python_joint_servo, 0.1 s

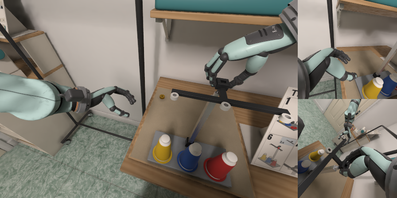R joints 108 89 -52 122 145 -84 16, 414 -161 1118, 14 -4 -99, 32 95 0, 20, tips 12 22 104, 18 55 105, 4 56 105. L joints 155 71 -146 136 138 14 34, 443 60 1003, -15 -75 -64, -98 19 0, 40, tips 12 -13 105, 20 -66 105, 6 -66 106. Torso joints 160. Base. Head 0 31. Camera 207 0 1274, 71 0 -71, 0 -100 0
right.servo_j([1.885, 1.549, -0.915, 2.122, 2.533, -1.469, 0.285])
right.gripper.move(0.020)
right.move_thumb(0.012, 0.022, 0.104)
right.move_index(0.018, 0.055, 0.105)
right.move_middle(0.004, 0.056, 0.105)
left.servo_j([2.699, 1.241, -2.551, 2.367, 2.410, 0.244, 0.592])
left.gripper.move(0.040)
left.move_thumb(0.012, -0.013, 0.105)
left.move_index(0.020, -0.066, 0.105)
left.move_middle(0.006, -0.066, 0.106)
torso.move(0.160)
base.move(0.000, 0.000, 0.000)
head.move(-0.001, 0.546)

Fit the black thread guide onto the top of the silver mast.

right.servo_j([1.879, 1.552, -0.915, 2.128, 2.525, -1.462, 0.286])
right.gripper.move(0.005)
right.move_thumb(0.013, 0.034, 0.101)
right.move_index(0.017, 0.048, 0.103)
right.move_middle(0.004, 0.052, 0.104)
left.move_index(0.020, -0.065, 0.106)
